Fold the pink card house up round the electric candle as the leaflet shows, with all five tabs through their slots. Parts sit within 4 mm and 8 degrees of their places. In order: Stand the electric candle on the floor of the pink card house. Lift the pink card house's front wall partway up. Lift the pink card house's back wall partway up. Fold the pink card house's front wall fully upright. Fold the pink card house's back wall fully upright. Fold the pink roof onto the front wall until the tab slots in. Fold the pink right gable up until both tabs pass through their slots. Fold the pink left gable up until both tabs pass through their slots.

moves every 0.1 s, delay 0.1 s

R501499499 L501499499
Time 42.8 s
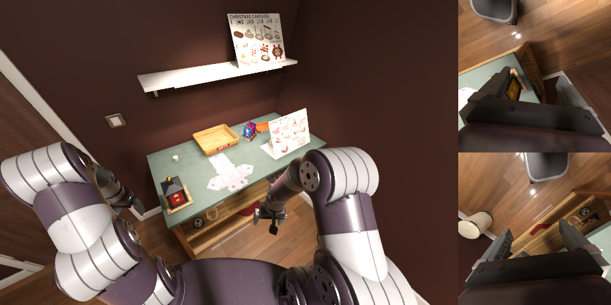C543 R543671322500600500400500501094e545551292 L393660328499600500400499501094e425551293

B499502498
B498508492
B496517484
B495526476
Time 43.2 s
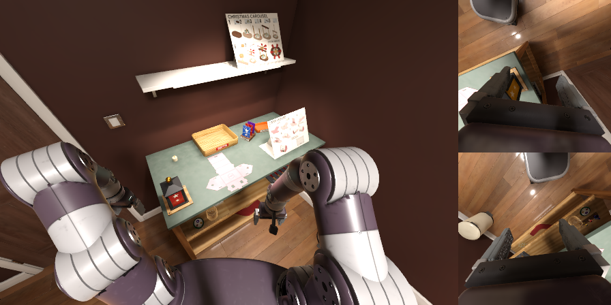C543 R542671322500600500400500501094e543551292 L393659328499600500400499501094e423551292

B493533469
B492541462
B490548455
B489553450
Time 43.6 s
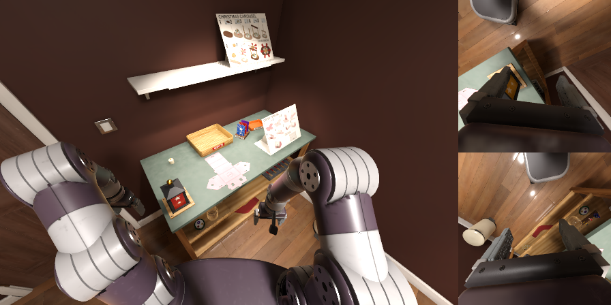C543 R542671322500600500400500501094e544551292 L393659328499600500400499501094e424551293

B489558445
B489562441
R499500500 B488566438
B488568437
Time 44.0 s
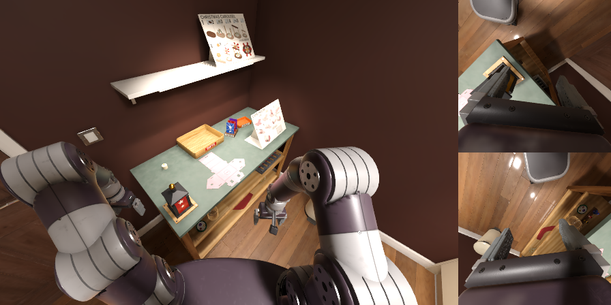C543 R542671322500600500400500501094e544551292 L393659328499600500400499501094e425551293

B488569436
B487568435
B487567436
B488565439
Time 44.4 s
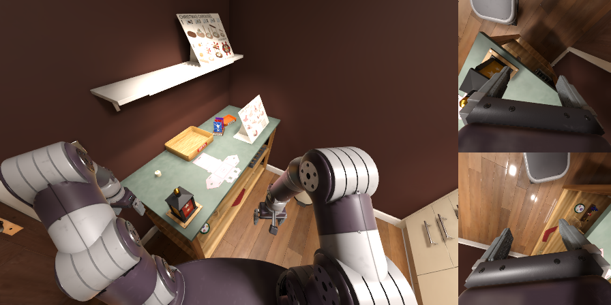C543 R543671322500600500400500501094e545551293 L393660328500600500400500501094e425551293

B489562442
B489558445
B490553450
B491547456
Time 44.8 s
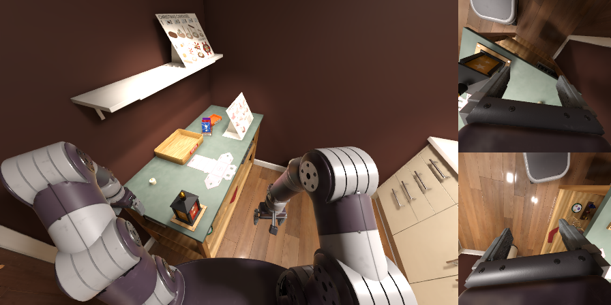C543 R543671322500600500400500501094e546551292 L394660328500600500400500501094e426551293

B492540463
B493532470
B495524477
B496516484
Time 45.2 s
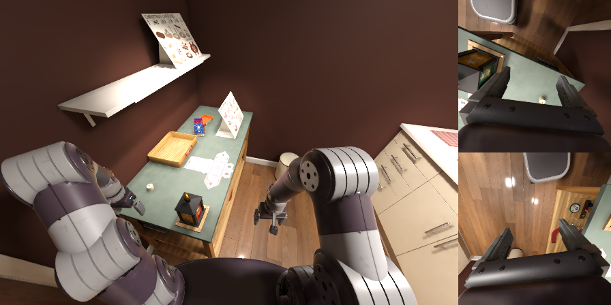C543 R543671322500600500400500501094e546551292 L394660328500600500400500501094e426551293

B498508492
hold
hold
hold
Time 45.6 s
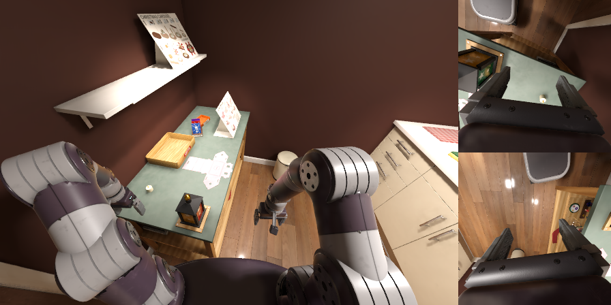C543 R543671322500600500400500501094e545551292 L394659328499600500400499501094e425551292

hold
hold
hold
hold
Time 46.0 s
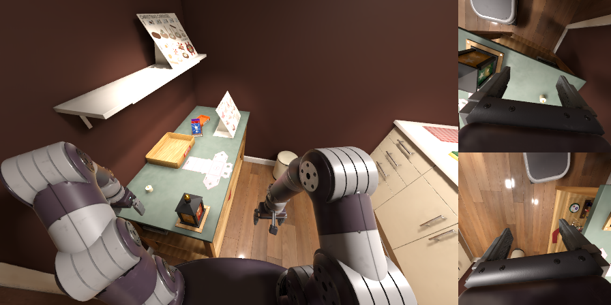C543 R543671322500600500400500501094e545551292 L393660328500600500400500501094e425551293

hold
L495510516503495502494
L489521534507490504489
L486526541508488505500
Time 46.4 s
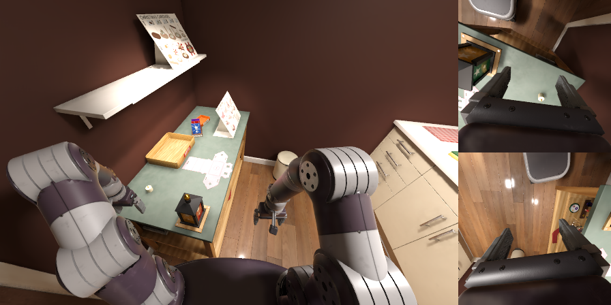C543 R542671322500600500400500501094e544551292 L391664335497600505400497494083e422555297

L486526541508488505494
L486525541509488504500
L487524541510488504494
L487524540510488504500
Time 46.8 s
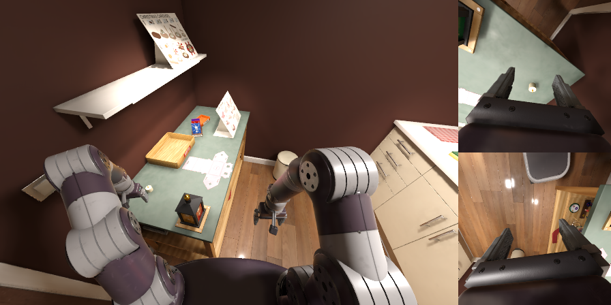C543 R543671322500600500400500501094e545551292 L384676353489598515403493475071e418566308

L487525540510489504494
L486525541511489504500
L486524541511489503495
L487524541511489503500
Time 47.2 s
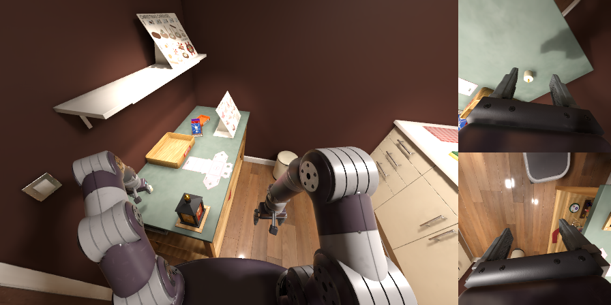C543 R543671322500600500400500501094e545551292 L378687370481595526409494459060e415580317

L487524541511489503494
L487524541512489502500
L488522538511490501500
L492513523508494501500
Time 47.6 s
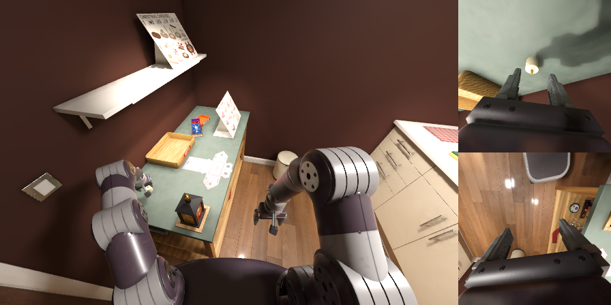C543 R543671322500600500400500501094e545551292 L372698388475590536417499444054e414598324

hold
L501498500
hold
L501502500
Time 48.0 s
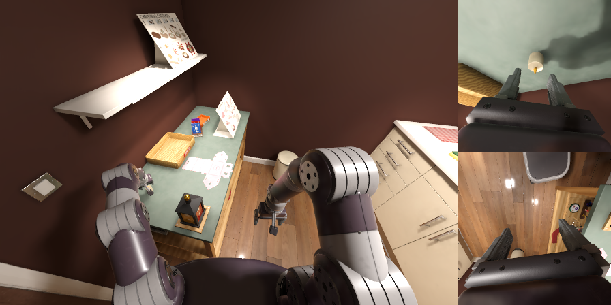C543 R543671322500600500400500501094e545551292 L371699390473588539418500443054e414600325

L499518502
L497532504
L496530505
L496519505
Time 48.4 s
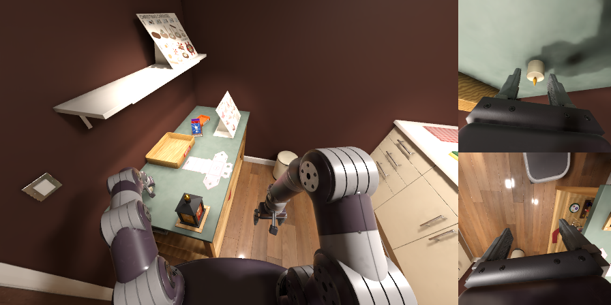C543 R543671322500600500400500501094e545551292 L370709392473588538418500443054e413611326

L498508502
hold
hold
L501498499500499500497
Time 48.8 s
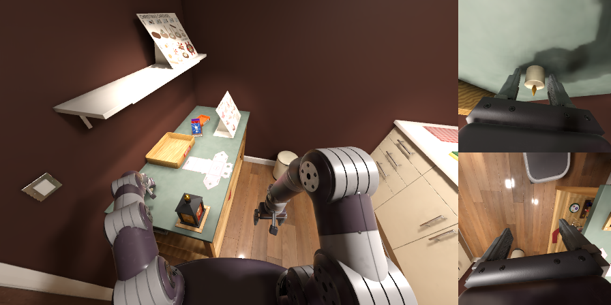C543 R543671322500600500400500501094e545551292 L369712393473588539418500443054e412614326

hold
L501499499500500500497
hold
L501499499500500501497
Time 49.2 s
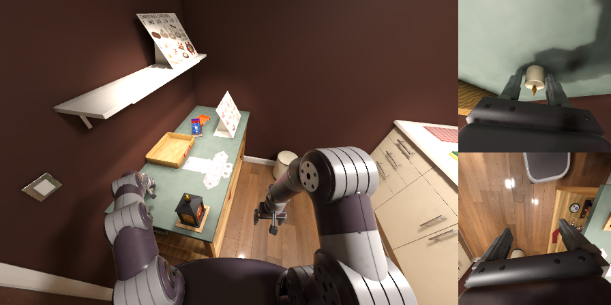C543 R543671322500600500400500501094e545551292 L369712392473588538418500442048e413614326

hold
L501498499500500500497
hold
L500498499500500500497
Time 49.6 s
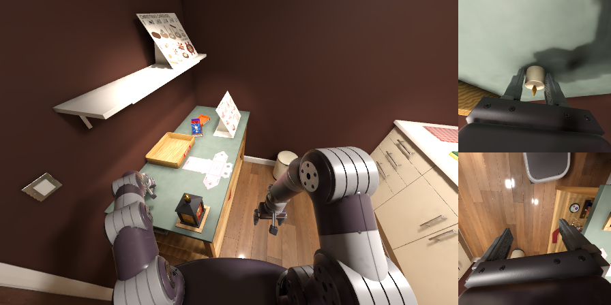C543 R543671322500600500400500501094e545551292 L369712392473588538418500442042e413614326

hold
L501498499500500500497
hold
L501499499501500500497
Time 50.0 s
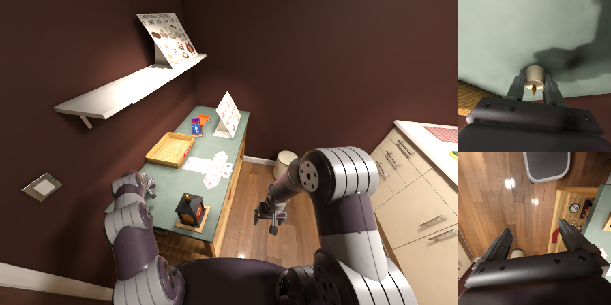C543 R543671322500600500400500501094e545551292 L369712392473588538418500442036e413614326

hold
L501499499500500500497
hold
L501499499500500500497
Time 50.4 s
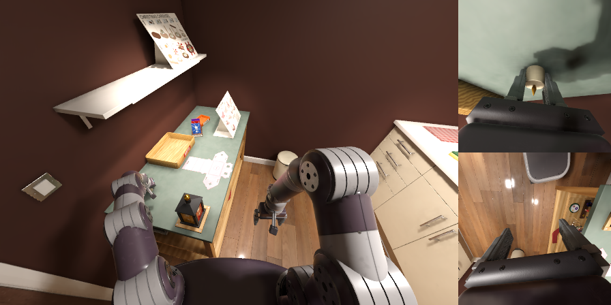C543 R543671322500600500400500501094e545551292 L369712392473588538418500442035e413614326

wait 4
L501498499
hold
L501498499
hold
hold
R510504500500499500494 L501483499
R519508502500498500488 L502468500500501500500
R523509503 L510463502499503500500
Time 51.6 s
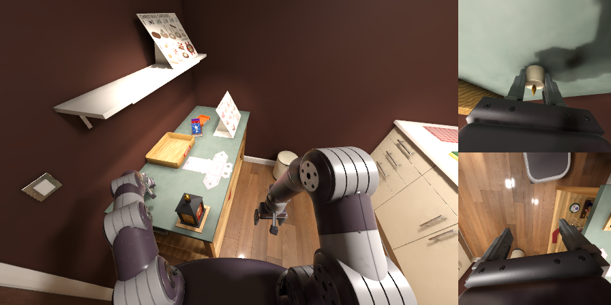C543 R545672322500600500400500500082e547552294 L370707392473588539418500442035e413608326

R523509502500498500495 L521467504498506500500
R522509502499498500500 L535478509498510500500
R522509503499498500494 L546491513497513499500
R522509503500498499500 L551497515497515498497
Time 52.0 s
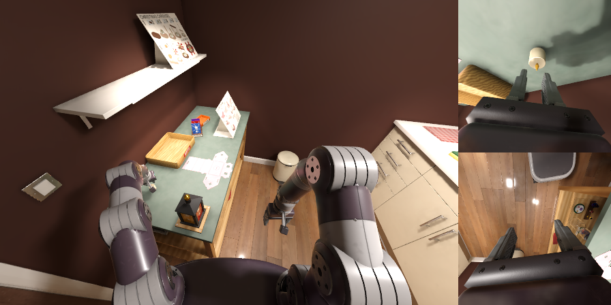C543 R554676324500600499400500498071e552555298 L380696396477589539412499452032e419598328

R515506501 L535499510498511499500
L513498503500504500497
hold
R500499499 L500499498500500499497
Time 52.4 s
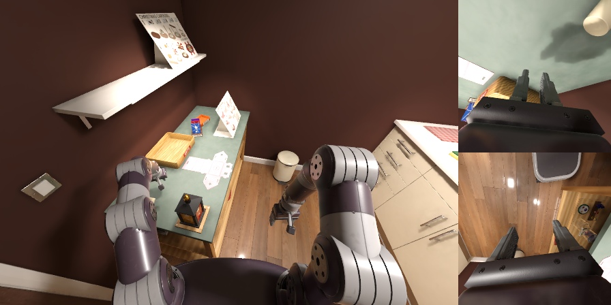C543 R559679324500600499400500496071e554556299 L392696399483590540407498463026e423597329

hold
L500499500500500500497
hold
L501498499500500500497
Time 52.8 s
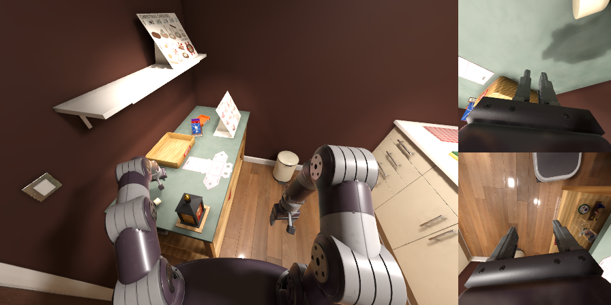C543 R559679325501600499400501496071e554557299 L392696399483590539407499463020e423597329

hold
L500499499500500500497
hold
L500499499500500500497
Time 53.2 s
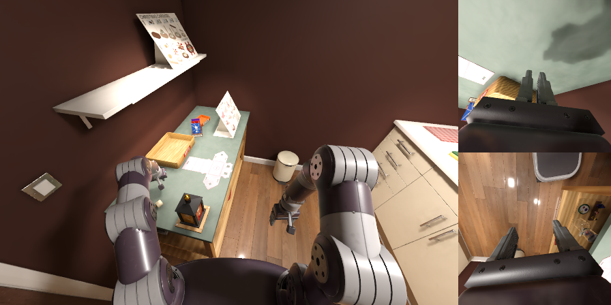C543 R559679325501600499400501496071e554557299 L392696399483591539407499463014e423597329

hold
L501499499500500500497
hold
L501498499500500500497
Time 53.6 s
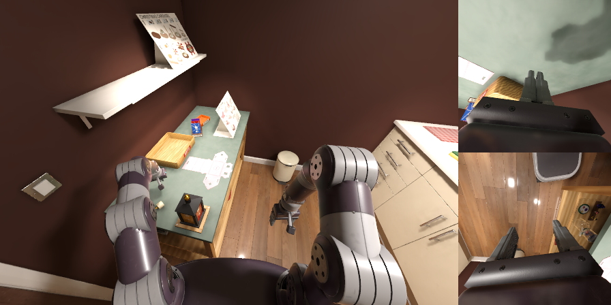C543 R559679325501600499400501496071e554557299 L392696399483591539407499463005e423597329

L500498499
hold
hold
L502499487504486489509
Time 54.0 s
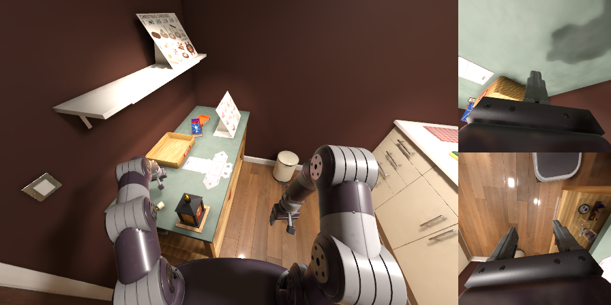C543 R559679325501600499400501496071e554557299 L392696399483591539407499463000e423597329

L502498475507472477515
L502497470507468472500
L502497470505468470508
L502498471503467470500
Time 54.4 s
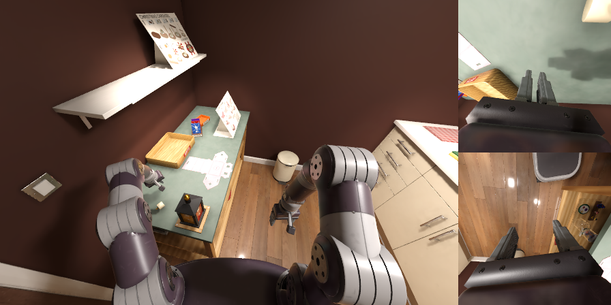C543 R559679325501600499400501496071e554557299 L393696390497590543432530433023e417593322

L502498471502467470508
L503498471500468469500
L503499470498469469508
L502501470496470469500
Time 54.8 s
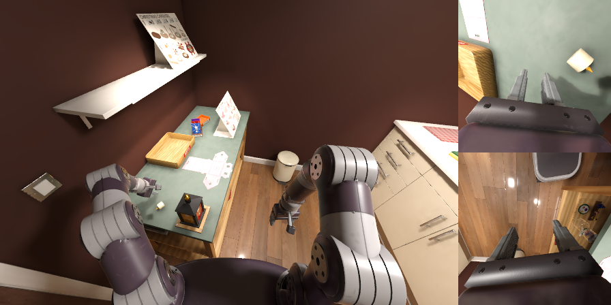C543 R559679325501600499400501496071e554557300 L393695377516586548491550414039e410591314

L502503471495470468507
L502505471493471468500
L502506471491473468508
L502507471490474467500
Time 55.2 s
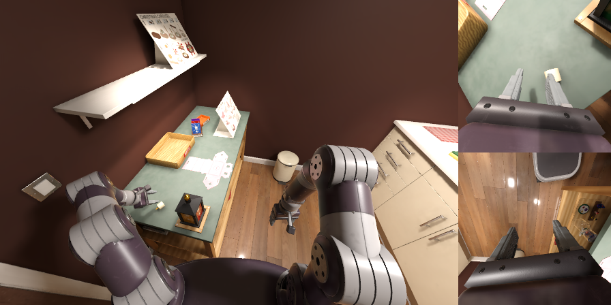C543 R559679325501600499400501496071e554557300 L394697365533579552550532420054e400594308

L502508473489476469500
L502505483493485481500
hold
hold
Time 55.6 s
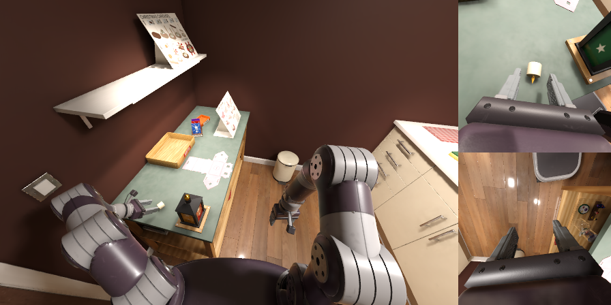C543 R560679325501600499400501496071e555557300 L394700356545570555577500436054e395599304

hold
L505511504500502500500
L508523509500503500500
L510524512500502501500
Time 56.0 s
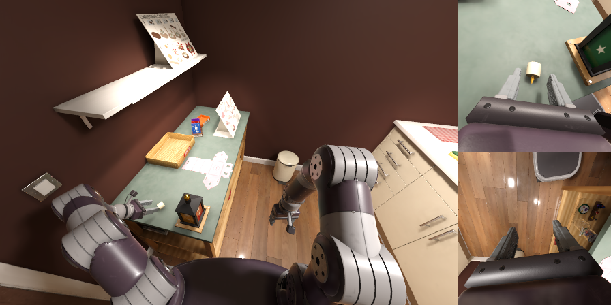C543 R559679325501600499400501496071e554557300 L396704358547571553576499435054e395604307

L510518512
L509511508
L506506503
hold
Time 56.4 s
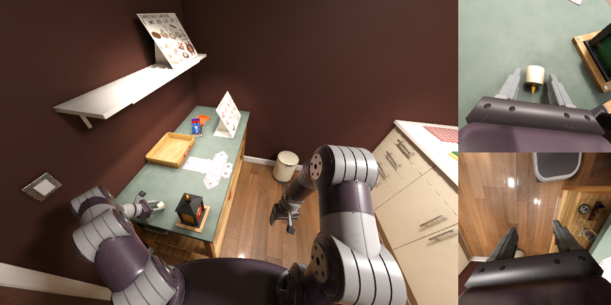C543 R559679325501600499400501496071e554557299 L399711362547571553575500434054e397610309

L501499500
hold
L500499500500500500496
L500499499
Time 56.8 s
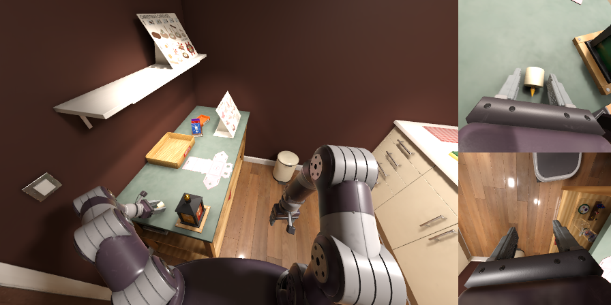C543 R559679325501600499400501496071e554557300 L400712363547571553575500434054e397610310

hold
L501499499500500500496
L501499499
L501498499500500500496
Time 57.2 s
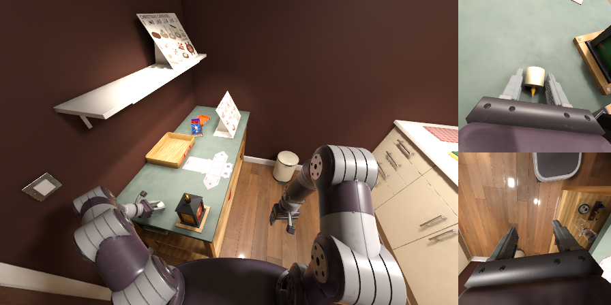C543 R559679325501600499400501496071e554557300 L399712363547571553575500434046e397610310

hold
L501499499500500500496
hold
L501499499500500500496
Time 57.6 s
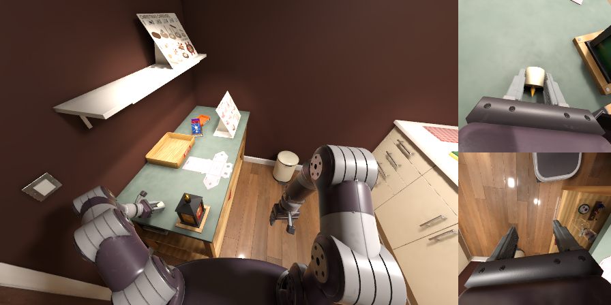C543 R559679325501600499400501496071e554557300 L399712362547571553575500434038e397610310

hold
L501499499500500500496
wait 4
R510504501500499500465 L501483499
R520508502500498500500 L502469501501501501500
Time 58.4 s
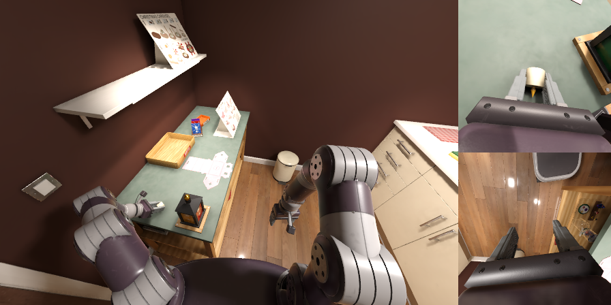C543 R560679325501600499400501496071e556557300 L400711362547571553575499434035e397608310

R525510502500498500500 L508466510504505506500
R525510503500498500500 L516472520508511510500
R523510503499498500500 L522482531512515515500
R523510504499498500500 L525492537514518518500
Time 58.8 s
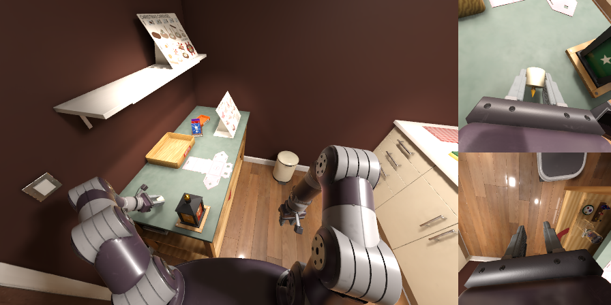C543 R570683327500600498400500493036e562562304 L404698369544572554567514427035e404597313

R523509503500498500500 L527496539515520519500
R523509502500498499500 L528495540515520520500
R523509502500497499500 L529495538514520521500
R523509503 L529496537514520521500
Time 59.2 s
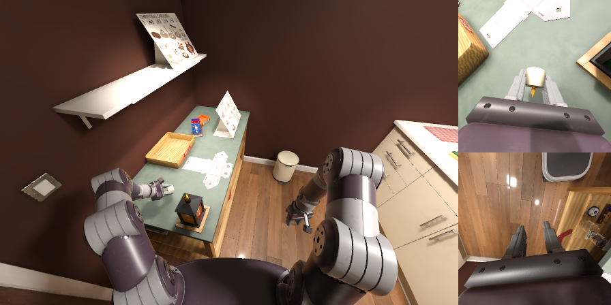C543 R579688328500600497401500490036e569566306 L415697386539573556534545418035e416598321

R523510503500498500500 L530497537514520522500
R521509503499498500500 L531497536514521523500
R513505501 L532498534514522523500
L534498532514522524500
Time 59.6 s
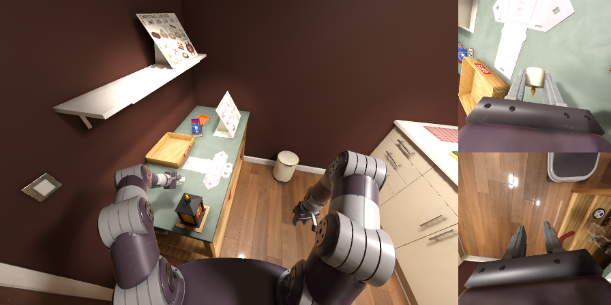C543 R588692329500600496401499487036e575571308 L428696403533573559490566425035e427602327

R500499499 L535499530513522525500
L535499529513523525500
L537500527512523525500
L538501526512523526500
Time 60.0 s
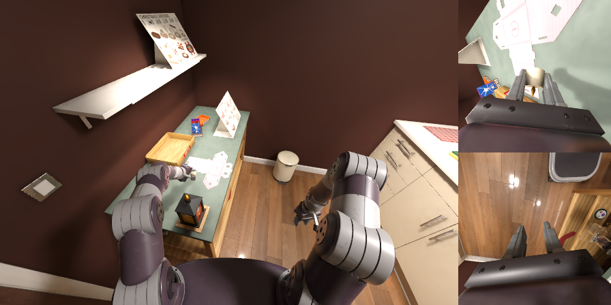C543 R589692329500600496401500487036e575570308 L444696416527573563443565450035e440607330

L539501524511523527500
L539500523511523527500
L539501523510523527500
L538501522509522527500
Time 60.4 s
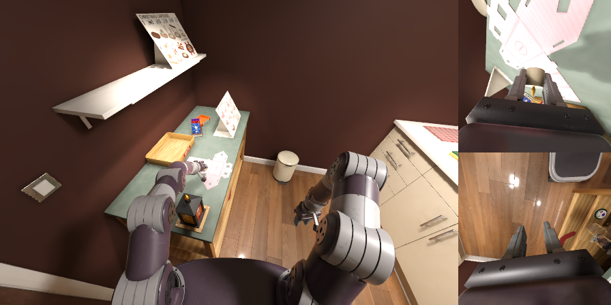C543 R589692329500600496401500487036e575570308 L461697427520572566409540484035e452614334

L532500518508519523500
L525500514506515518500
L521501512505513516500
L517500509504510512500
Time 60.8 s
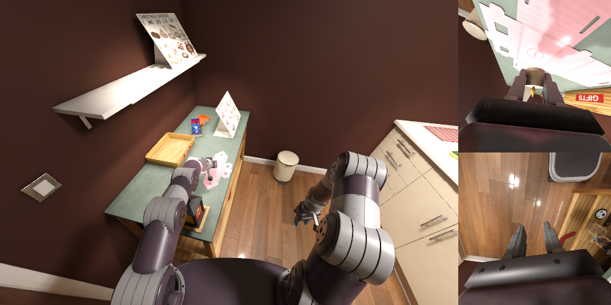C543 R589692329500600496401500487036e575570308 L474697435515571568401508513035e461616339

L508499504502505506500
hold
hold
hold
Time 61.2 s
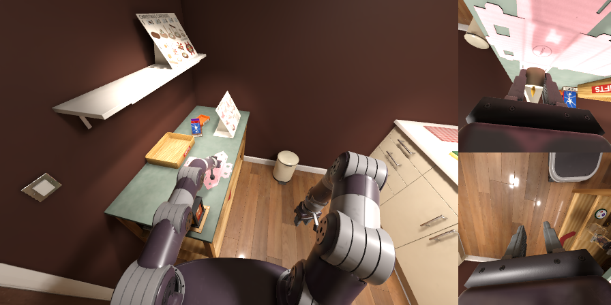C543 R589692329500600496401500487036e575570308 L478697437513571569402499520035e463617340

hold
hold
R499498499
L499499498
hold
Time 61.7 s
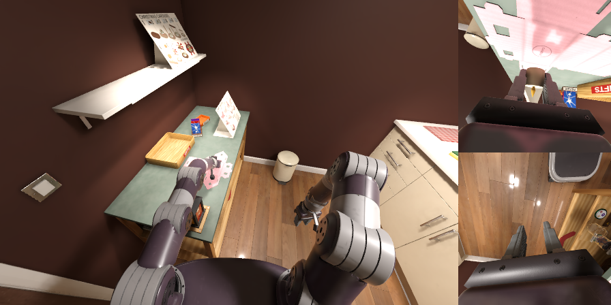C543 R589692329500600496401500487036e574570308 L477698437513571569402500519035e463618340

hold
hold
L500499498
B500499501
L501498498501501500500 B501498502
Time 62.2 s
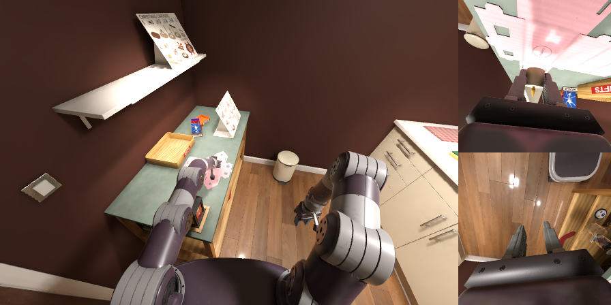C543 R589692329500600496401500487036e575570308 L478698437513571569402500519035e463618340

L502498498 B501498503
L502499498500501500500 B501498504
R499499499 L502499497 B501497505
L503498497500501500500 B502496506
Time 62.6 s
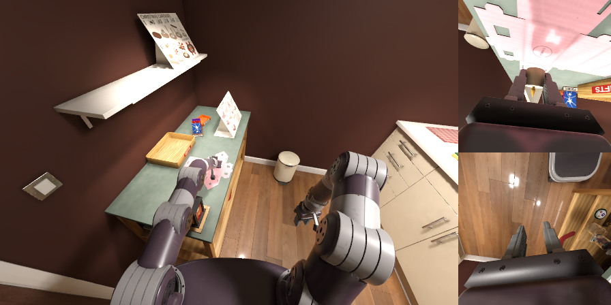C543 R589692329500600496401500487036e575570308 L479698437514571569402499521035e463617339

L504499497500502500500 B502496506
L504499497 B502496507
L505499497500502499500 B502495508
L505499497 B503495508
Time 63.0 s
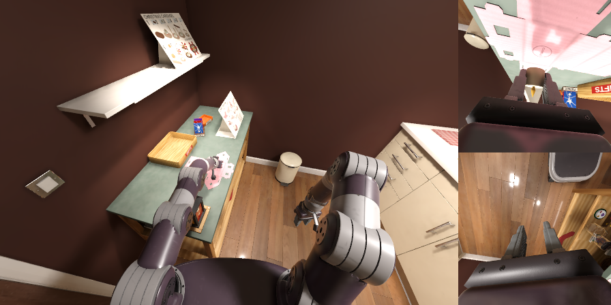C543 R588692329500600496401500487036e574570308 L481698436516571569403500523035e464618339

L506498497501502500500 B503494509
L506499496500502500500 B503494510
L507499496500502500500 B503493511
L507498496500502500500 B503493511
